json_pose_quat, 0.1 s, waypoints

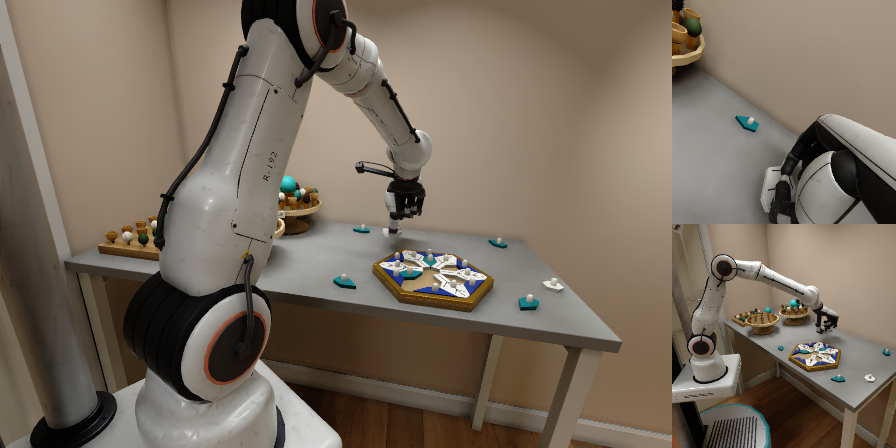R 704 185 52, 3 3 -100, 86 51 4, 0, tips 24 51 155, 26 81 157, 9 62 97, -14 58 86, -31 57 78. Base. Camera -46 -300 361, 68 66 -32, 70 -71 3
{"arm": {"position": [0.704, 0.185, 0.052], "rotation": [0.005, 0.496, 0.868, 0.021], "gripper": 0.000, "thumb": [0.024, 0.051, 0.155], "index": [0.026, 0.081, 0.157], "middle": [0.009, 0.062, 0.097], "ring": [-0.014, 0.058, 0.086], "little": [-0.031, 0.057, 0.078]}, "base": [0.000, 0.000, 0.000]}

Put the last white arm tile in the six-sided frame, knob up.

{"arm": {"position": [0.676, 0.156, 0.068], "rotation": [0.002, 0.492, 0.870, 0.015], "thumb": [0.024, 0.053, 0.154], "index": [0.026, 0.080, 0.156], "middle": [0.009, 0.062, 0.098], "little": [-0.030, 0.057, 0.079]}, "base": [-0.001, 0.000, 0.000]}
